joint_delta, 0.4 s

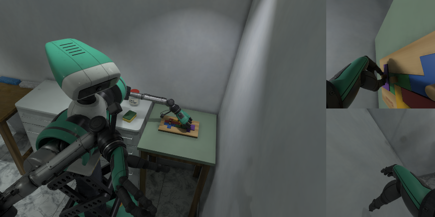R joints 39 103 10 135 -132 96 -33, 405 -413 651, 97 -11 -23, -9 -99 8, 96, tips 15 -12 123, 21 106 124, 4 106 125, -13 107 122, -28 104 102. L joints -8 52 7 79 99 -36 -110, 482 523 41, 56 33 -76, -56 83 -4, 2, tips 15 -35 124, 16 -59 125, 7 -45 63, -10 -42 56, -22 -42 51. Torso joints 300. Base. Camera 431 -704 1097, -9 79 -61, 98 18 8

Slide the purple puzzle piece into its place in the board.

R496503503500501499502500 L522504484480501481511498t501489496i502511496m500501501r500500500l501500500 B500500500
